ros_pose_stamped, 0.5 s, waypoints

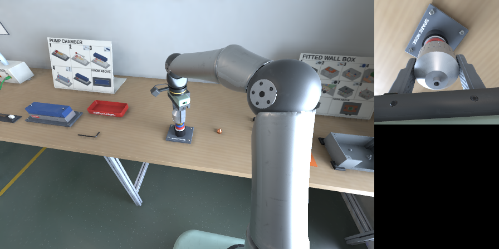R 512 284 126, 0 1 -100, 79 61 1, 56. Base. Head 10 46. Camera 12 163 594, 69 12 -72, 17 -99 0
pose: {position: {x: 0.5117, y: 0.2836, z: 0.1264}, orientation: {x: 0.443, y: 0.896, z: 0.004, w: 0.001}}
gripper: {position: 0.0558}
base: {forward: 0.0000, left: 0.0000, turn_left: 0.000}
head: {pan: 0.168, tilt: 0.798}

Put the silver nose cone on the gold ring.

pose: {position: {x: 0.5119, y: 0.2816, z: 0.1189}, orientation: {x: 0.404, y: 0.915, z: 0.004, w: 0.001}}
gripper: {position: 0.0457}
base: {forward: -0.0001, left: 0.0000, turn_left: 0.000}
